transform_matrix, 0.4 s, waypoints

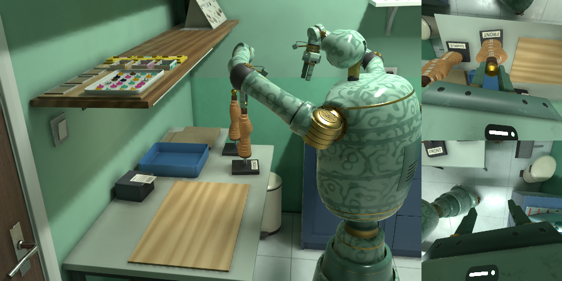R 481 -434 322, 11 23 -97, 70 -71 -9, 70. L 522 21 304, 1 0 -100, -33 94 0, 27. Base. Camera -478 1397 843, 61 -70 -38, -77 -64 -5
right matrix: 0.707 0.698 0.114 0.481 0.665 -0.711 0.230 -0.434 0.241 -0.086 -0.967 0.322; gripper: 0.070
left matrix: -0.944 -0.331 0.005 0.522 -0.331 0.944 0.002 0.021 -0.006 0.001 -1.000 0.304; gripper: 0.027
base: 0.000 0.000 0.000

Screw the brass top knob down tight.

right matrix: 0.707 0.698 0.115 0.481 0.665 -0.711 0.229 -0.434 0.242 -0.086 -0.967 0.322
left matrix: -0.998 -0.057 0.004 0.522 -0.057 0.998 0.006 0.020 -0.004 0.006 -1.000 0.304; gripper: 0.042
